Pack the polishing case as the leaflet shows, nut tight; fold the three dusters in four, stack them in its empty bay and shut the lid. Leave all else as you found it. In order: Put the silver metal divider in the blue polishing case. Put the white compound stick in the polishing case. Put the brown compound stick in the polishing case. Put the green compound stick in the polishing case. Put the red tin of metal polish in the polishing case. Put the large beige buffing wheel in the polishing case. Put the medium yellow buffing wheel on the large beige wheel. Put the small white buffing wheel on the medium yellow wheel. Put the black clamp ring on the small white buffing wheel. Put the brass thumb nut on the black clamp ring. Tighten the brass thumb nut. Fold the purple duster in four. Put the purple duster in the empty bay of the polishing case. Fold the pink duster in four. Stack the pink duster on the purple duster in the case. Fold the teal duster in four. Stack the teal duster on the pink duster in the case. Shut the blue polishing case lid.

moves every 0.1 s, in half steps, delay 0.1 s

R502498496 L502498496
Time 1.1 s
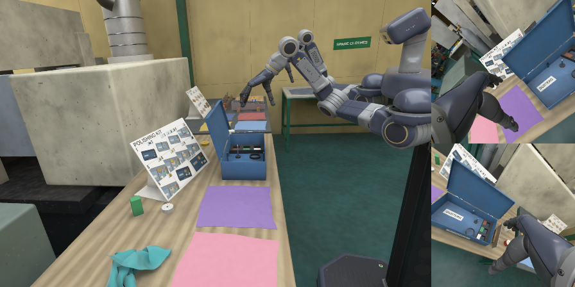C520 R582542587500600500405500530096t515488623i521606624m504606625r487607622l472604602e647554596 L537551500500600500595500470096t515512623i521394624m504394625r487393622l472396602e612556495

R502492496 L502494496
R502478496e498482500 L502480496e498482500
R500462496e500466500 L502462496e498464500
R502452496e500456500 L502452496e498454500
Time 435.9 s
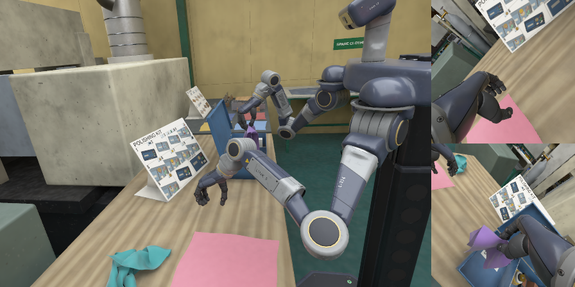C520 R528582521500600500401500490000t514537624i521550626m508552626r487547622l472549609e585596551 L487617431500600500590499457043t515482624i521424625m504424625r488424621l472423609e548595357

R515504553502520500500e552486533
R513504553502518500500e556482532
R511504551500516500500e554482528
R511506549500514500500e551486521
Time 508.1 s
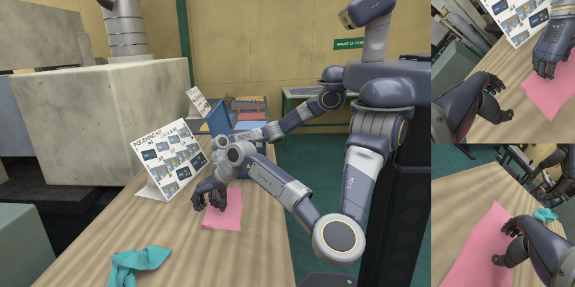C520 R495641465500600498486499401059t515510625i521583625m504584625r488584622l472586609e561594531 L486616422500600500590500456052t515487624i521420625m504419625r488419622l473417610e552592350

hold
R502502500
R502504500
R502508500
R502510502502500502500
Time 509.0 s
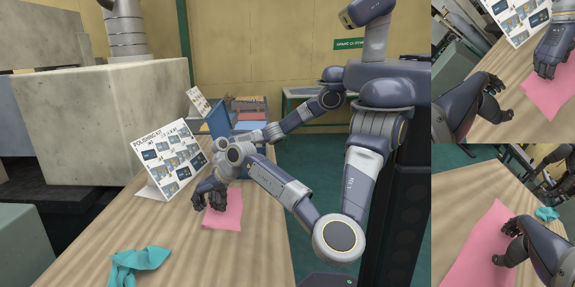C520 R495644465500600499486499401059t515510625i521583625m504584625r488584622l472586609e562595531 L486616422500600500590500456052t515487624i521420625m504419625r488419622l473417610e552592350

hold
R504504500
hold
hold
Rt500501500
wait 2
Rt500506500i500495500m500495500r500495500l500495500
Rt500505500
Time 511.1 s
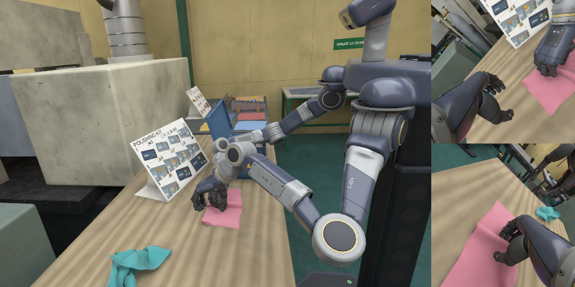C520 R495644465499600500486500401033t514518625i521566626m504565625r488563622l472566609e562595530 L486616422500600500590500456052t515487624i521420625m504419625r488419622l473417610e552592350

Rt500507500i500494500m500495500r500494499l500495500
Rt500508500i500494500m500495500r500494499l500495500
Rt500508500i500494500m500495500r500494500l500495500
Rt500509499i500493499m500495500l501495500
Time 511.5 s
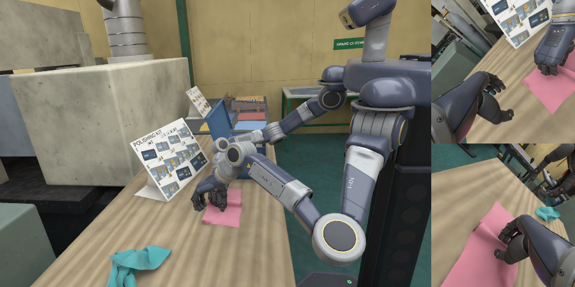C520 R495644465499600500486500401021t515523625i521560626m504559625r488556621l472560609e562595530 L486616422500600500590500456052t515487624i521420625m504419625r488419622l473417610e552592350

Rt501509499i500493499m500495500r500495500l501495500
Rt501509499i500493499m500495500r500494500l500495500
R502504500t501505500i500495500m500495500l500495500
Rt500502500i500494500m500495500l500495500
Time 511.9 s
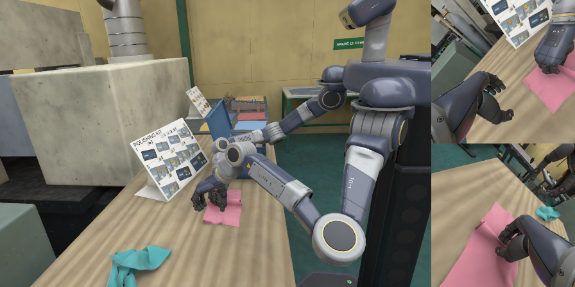C520 R495644465499600500486499401009t515529625i521553626m504554625r488550622l472554609e562595530 L486616422500600500590500456052t515487624i521420625m504419625r488419622l473417610e552592350

Ri500494499m500495500
Rt501507499i500497499m500499499
Rt501516496i499494498m500497498l500499500
Rt502523493i499491496m500496497
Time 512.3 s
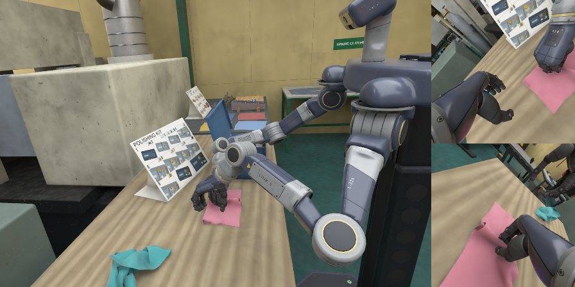C520 R495644465499600499486499401006t515529625i521550625m504550625r488548622l472550609e562595530 L486616422500600500590500456052t515487624i521420625m504419625r488419622l473417610e552592350

Rt502524492i499489495m501495497
Rm501495498
hold
hold
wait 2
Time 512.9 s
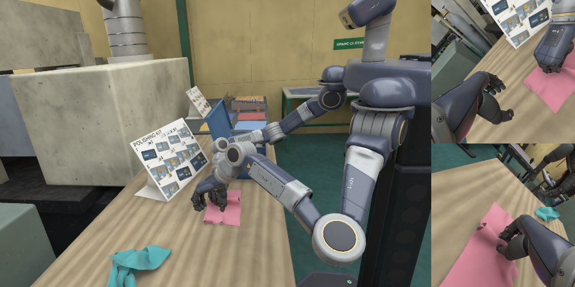C520 R495644465499600499486499401001t514534624i522550625m504550625r488547622l472549609e562595530 L486616422500600500590500456052t515487624i521420625m504419625r488419622l473417610e552592350

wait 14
R504502502
R504496502
R504490502
R504484502m500494497
R502476500
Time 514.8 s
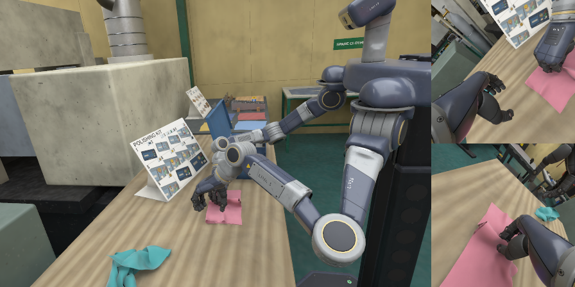C520 R495643465500600499486499401000t514535624i522550625m504551626r488547622l472549609e562595531 L486616422500600500590500456052t515487624i521420625m504419625r488419622l473417610e552592350

R502472500500498498500
R502470500
R504468500e492484507
R504468502e493484510
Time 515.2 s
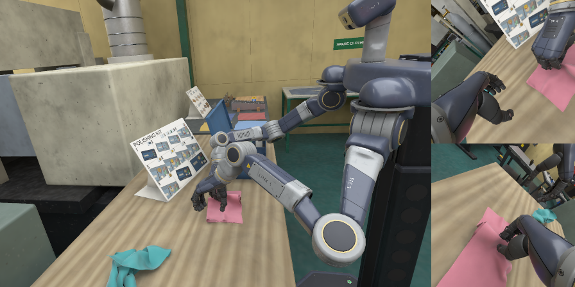C520 R495637465500600499487500401000t514535624i522550625m504551626r488548622l472549609e561593531 L486616422500600500590500456052t515487624i521420625m504419625r488419622l473417610e552592350

R504468502
R506468502
R504468502
R504468502
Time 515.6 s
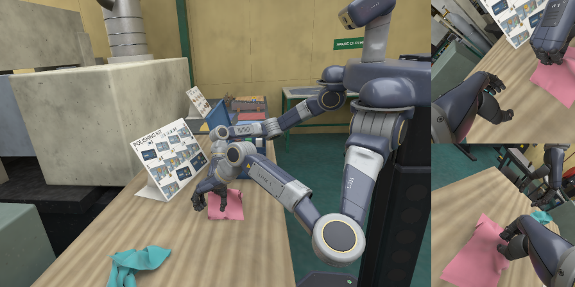C520 R496630466500600499487499401000t514535624i522550625m504551626r488548622l472549609e560590533 L486616422500600500590500456052t515487624i521420625m504419625r488419622l473417610e552592350

R504468500
R504470500
R506468502
R506468502
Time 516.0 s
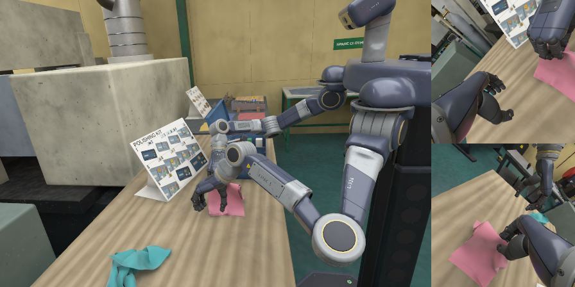C520 R496624466501600500487500401000t514535624i522550625m504551626r488548622l472549609e558588534 L486616422500600500590500456052t515487624i521420625m504419625r488419622l473417610e552592350

R504468502
R504468502
R504468500e492480505
R504468500
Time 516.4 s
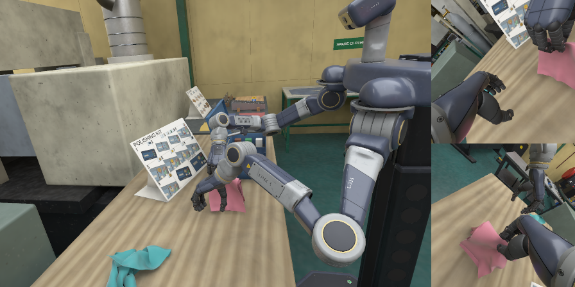C520 R497617466500600499487499401000t514535624i522550625m504551626r488548622l472549609e557586535 L486616422500600500590500456052t515487624i521420625m504419625r488419622l473417610e552592350

R504470502
R506472502
R504472502
R504474502
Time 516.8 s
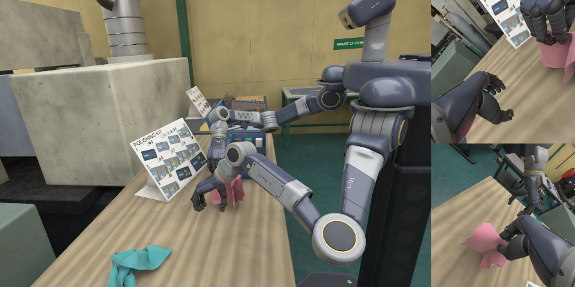C520 R497610466501600499487500401000t514535624i522550625m504551626r488548622l472549609e556582536 L486616422500600500590500456052t515487624i521420625m504419625r488419622l473417610e552592350

R504480500
R504484500
R504488500
R502492500
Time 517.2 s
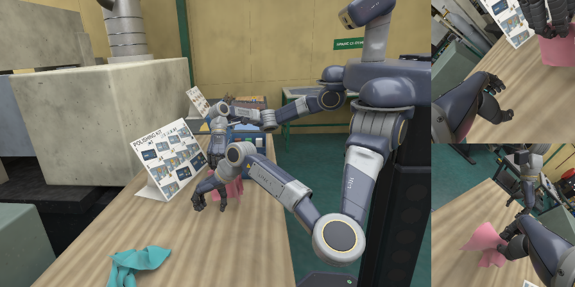C520 R497606467501600500487500401000t514535624i522550625m504551626r488547622l472549609e555580536 L486616422500600500590500456052t515487624i521420625m504419625r488419622l473417610e552592350

hold
hold
hold
hold
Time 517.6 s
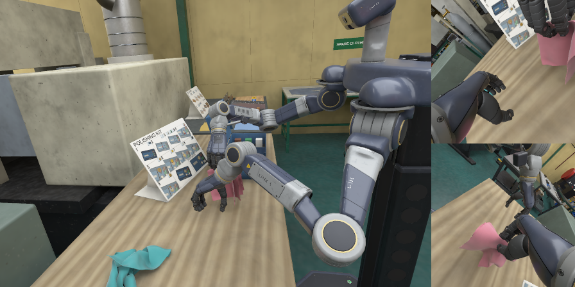C520 R497606466501600499487500401000t514535624i522550625m504551626r488548622l472549609e555580536 L486616422500600500590500456052t515487624i521420625m504419625r488419622l473417610e552592350

hold
hold
hold
hold
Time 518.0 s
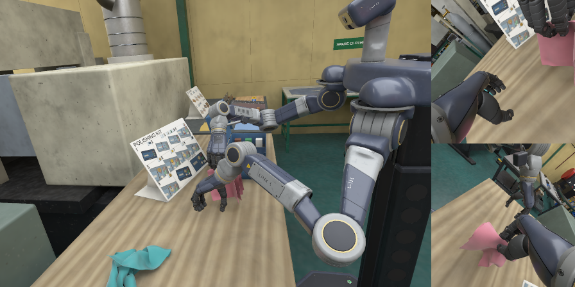C520 R497606466501600499487500401000t514535624i522550625m504551626r488547622l472549609e555580536 L486616422500600500590500456052t515487624i521420625m504419625r488419622l473417610e552592350

hold
hold
hold
hold
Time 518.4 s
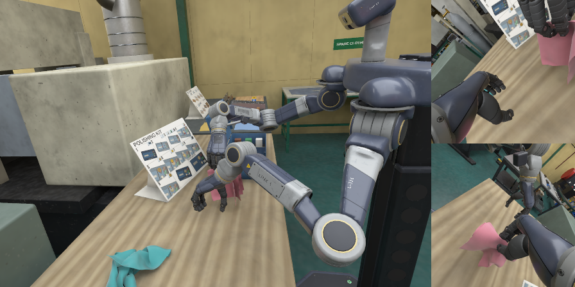C520 R497606466501600499487500401000t514535624i522550625m504551626r488548622l472549609e555580536 L486616422500600500590500456052t515487624i521420625m504419625r488419622l473417610e552592350

hold
hold
hold
hold
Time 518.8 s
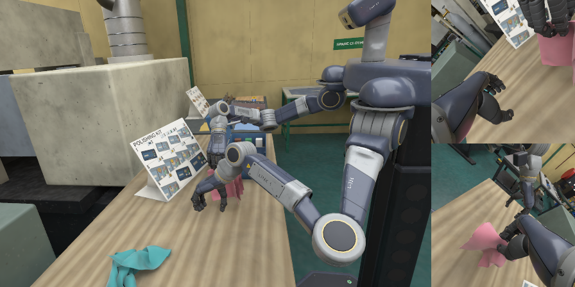C520 R497606466501600499487500401000t514535624i522550625m504551626r488547622l472549609e555580536 L486616422500600500590500456052t515487624i521420625m504419625r488419622l473417610e552592350

hold
hold
hold
hold
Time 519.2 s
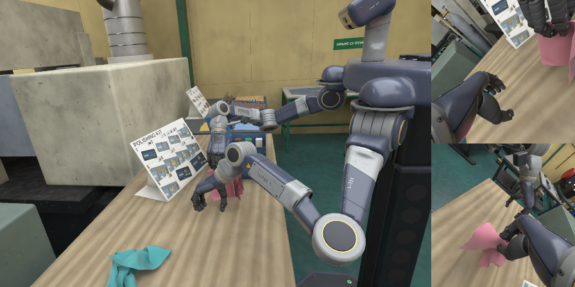C520 R497606466501600499487500401000t514535624i522550625m504551626r488548622l472549609e555580536 L486616422500600500590500456052t515487624i521420625m504419625r488419622l473417610e552592350

hold
hold
hold
hold
R506498504
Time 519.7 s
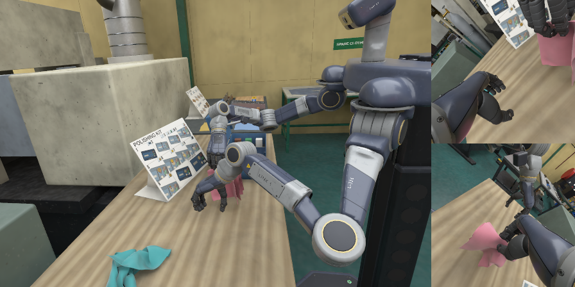C520 R497606466501600499487500401000t514535624i522550625m504551626r488547622l472549609e555580536 L486616422500600500590500456052t515487624i521420625m504419625r488419622l473417610e552592350

R509498511
R511498515500502500500
R513498517
R515498521
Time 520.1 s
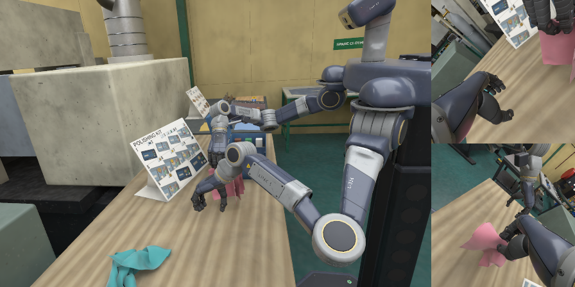C520 R498606468501600499487500401000t514535624i522550625m504551626r488548622l472549609e556581538 L486616422500600500590500456052t515487624i521420625m504419625r488419622l473417610e552592350

R517496523
R518496525500502500500
R520496527e519502521
R520496529e519500523
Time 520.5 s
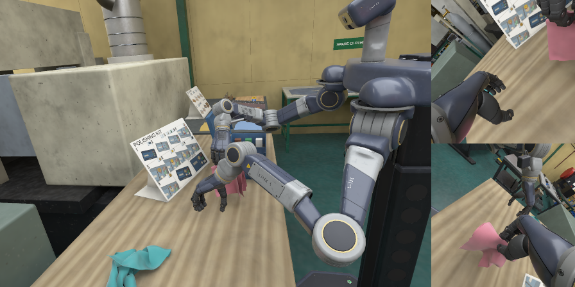C520 R501605473500600499486499401000t514535624i522550625m504551626r488547622l472549609e560582541 L486616422500600500590500456052t515487624i521420625m504419625r488419622l473417610e552592350

R520496529502502500500
R520498527
R520498527
R520496529
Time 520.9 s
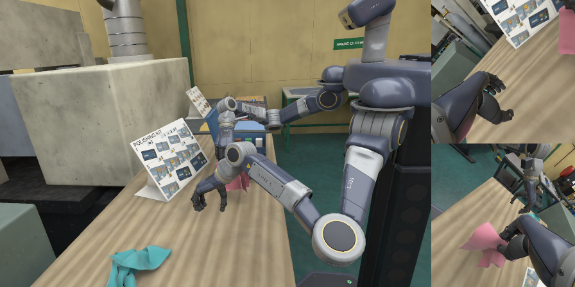C520 R505605479500600500484500401000t514535624i522550625m504551626r488548622l472549609e564583546 L486616422500600500590500456052t515487624i521420625m504419625r488419622l473417610e552592350

R520496527500502500500
R518496527
R518496529
R518498529
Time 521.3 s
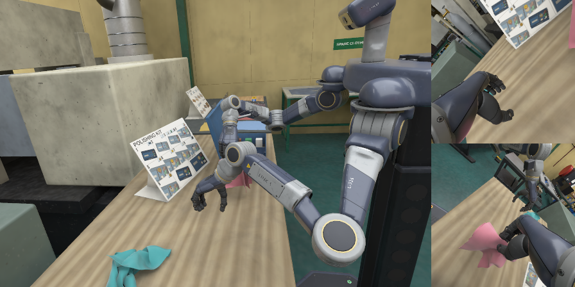C520 R509604485500600500483500401000t514535624i522550625m504551626r488548622l472549609e569585549 L486616422500600500590500456052t515487624i521420625m504419625r488419622l473417610e552592350

R516498529500502500500
R514498531
R514500531e519498513
R514500531
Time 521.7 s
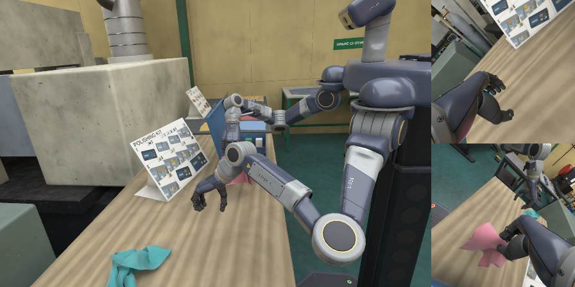C520 R512604492500600500482500402000t514535624i522550625m504551626r488547622l472549609e574586552 L486616422500600500590500456052t515487624i521420625m504419625r488419622l473417610e552592350

R512500531
R512500531
R512500533
R512500531
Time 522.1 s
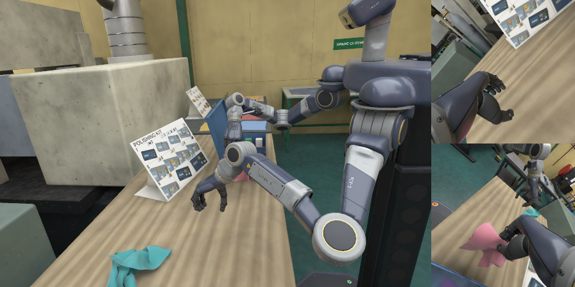C520 R515604499500600500482500402000t514535624i522550625m504551626r488547622l472549609e578587554 L486616422500600500590500456052t515487624i521420625m504419625r488419622l473417610e552592350

R512500531
R512500531
R512500531
R512502531
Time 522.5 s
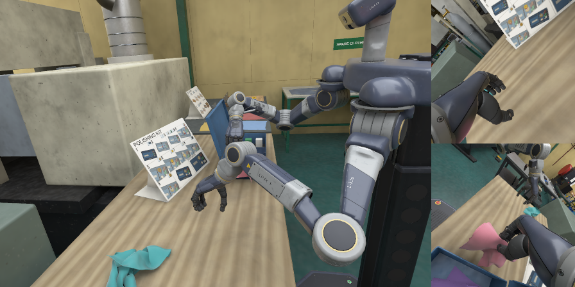C520 R517604506500600500482500402000t514535624i522550625m504551626r488547622l472549609e582587556 L486616422500600500590500456052t515487624i521420625m504419625r488419622l473417610e552592350

R512502531e515496511
R510504531
R508506533
R508506533
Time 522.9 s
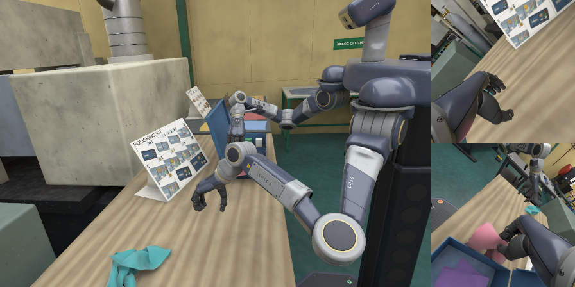C520 R519605513500600500482500402000t514535624i522550625m504551626r488548622l472549609e586587558 L486616422500600500590500456052t515487624i521420625m504419625r488419622l473417610e552592350

R508506531
R508506531
R508506531
R508506531
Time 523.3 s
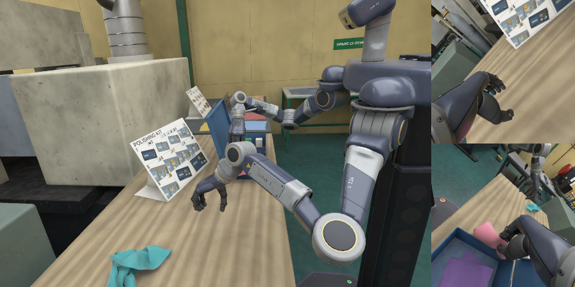C520 R520607520500600500482500402000t514535624i522550625m504551626r488548622l472549609e589588559 L486616422500600500590500456052t515487624i521420625m504419625r488419622l473417610e552592350

R506508530
R506508530
R508510531
R508512529e512496507
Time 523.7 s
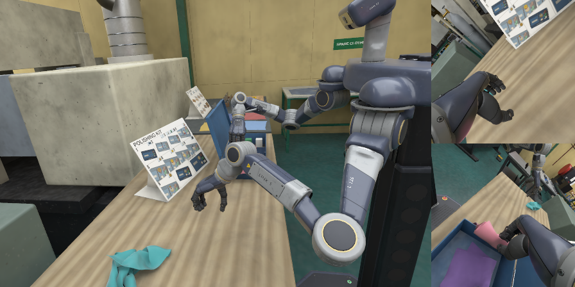C520 R521609527500600500482500402000t514535624i522550625m504551626r488547622l472549609e591588559 L486616422500600500590500456052t515487624i521420625m504419625r488419622l473417610e552592350

R506514528
R506514528
R508516527
R508516527
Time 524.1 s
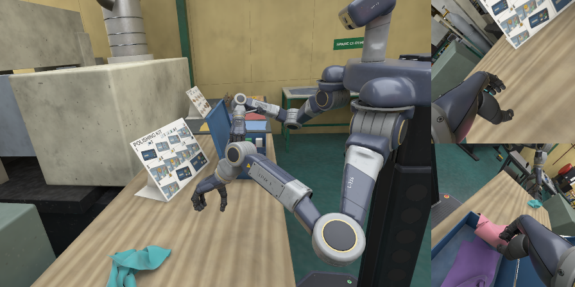C520 R522612533500600500482500402000t514535624i522550625m504551626r488547622l472549609e594588560 L486616422500600500590500456052t515487624i521420625m504419625r488419622l473417610e552592350

R506516526
R506516528
R506516526
R506518524
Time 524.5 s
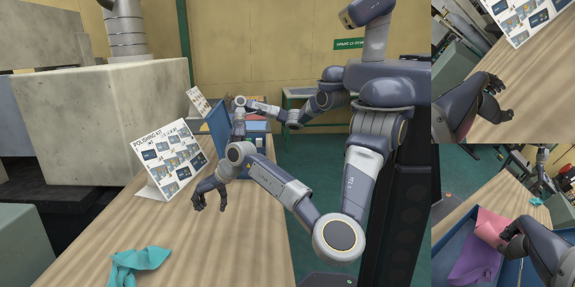C520 R524616540500600500482500402000t514535624i522550625m504551626r488547622l472549609e596589561 L486616422500600500590500456052t515487624i521420625m504419625r488419622l473417610e552592350

R506518524
R507520522
R507522522
R507522522
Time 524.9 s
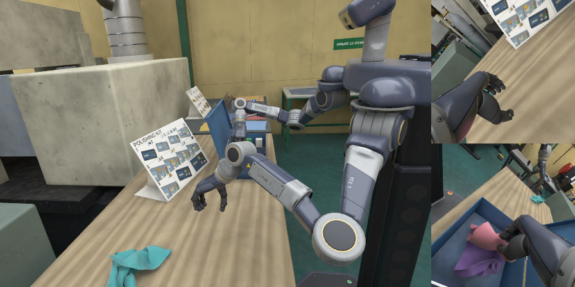C520 R525620545500600500482500402000t514535624i522550625m504551626r488547622l472549609e597590560 L486616422500600500590500456052t515487624i521420625m504419625r488419622l473417610e552592350

R505522520
R505524520e504496502
R505524520
R507524520
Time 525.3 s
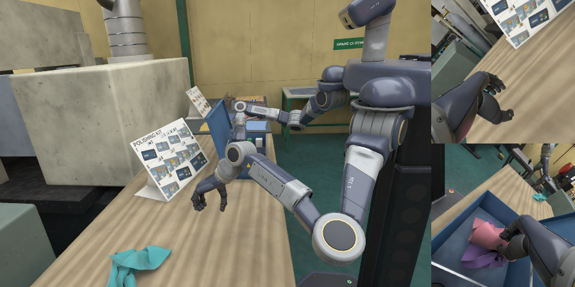C520 R525626550500600500482500402000t514535624i522550625m504551626r488547622l472549609e598590560 L486616422500600500590500456052t515487624i521420625m504419625r488419622l473417610e552592350

R505524516
R505524514
R505522514
R503518512
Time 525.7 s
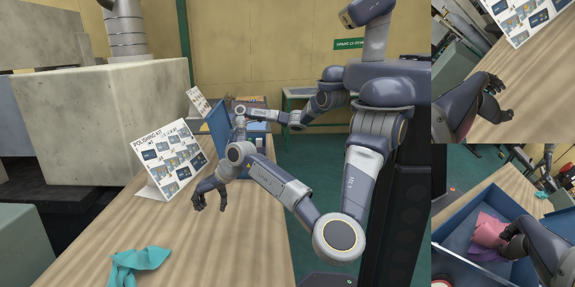C520 R526631554500600500482500402000t514535624i522550625m504551626r488547622l472549609e599590560 L486616422500600500590500456052t515487624i521420625m504419625r488419622l473417610e552592350

R503516508
R504514506
R504510506
R502504502
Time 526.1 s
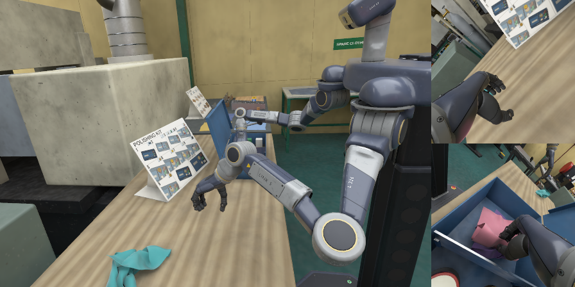C520 R527635557500600500482500402000t514535624i522550625m504551626r488547622l472549609e599591560 L486616422500600500590500456052t515487624i521420625m504419625r488419622l473417610e552592350

hold
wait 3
Rt503517494i498491496m500496497r499501500l500501500
Rt502507498i499501500m500504499r499508500l500506500
Rt502496500i500516502m500512500r500515500l499515501
